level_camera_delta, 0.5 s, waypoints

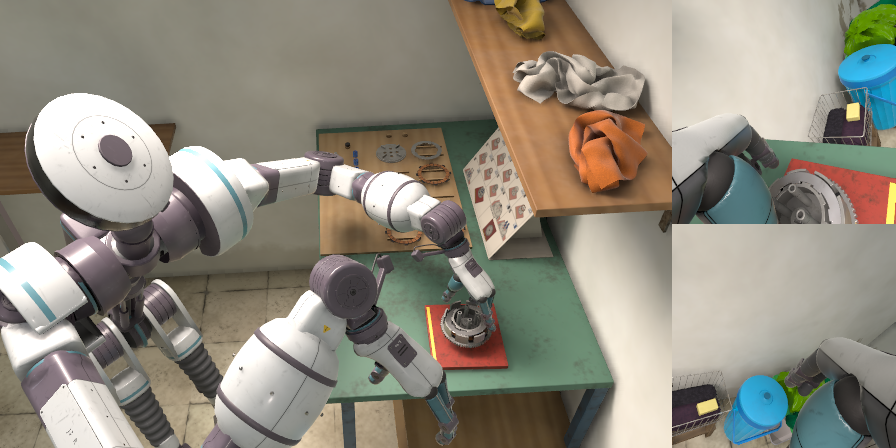R 84 893 507, 0 100 0, 75 0 -66, 119, tips 21 -14 152, 30 130 154, 6 130 155. L 285 1236 949, 1 100 0, -72 1 69, 81, tips 21 11 153, 21 -126 154, 8 -55 86. Base. Camera 1351, -3 69 72, 100 4 0

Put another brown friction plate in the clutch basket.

R500500500t500500500 L501474500500500500499t501500500i500499500m500501506 B500500500
